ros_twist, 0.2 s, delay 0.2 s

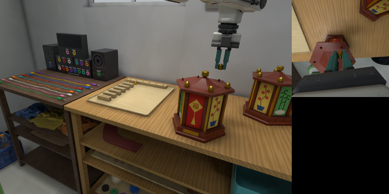R 629 -474 258, 0 0 -100, 12 -99 0, 17. Base. Camera -140 -536 415, 82 42 -39, 46 -89 3

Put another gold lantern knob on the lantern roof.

twist: {linear: {x: 0.002, y: -0.001, z: -0.008}, angular: {x: 0.00, y: 0.00, z: 0.00}}
gripper: {position: 0.010}
cmd_vel: {linear: {x: 0.000, y: 0.000}, angular: {z: 0.00}}
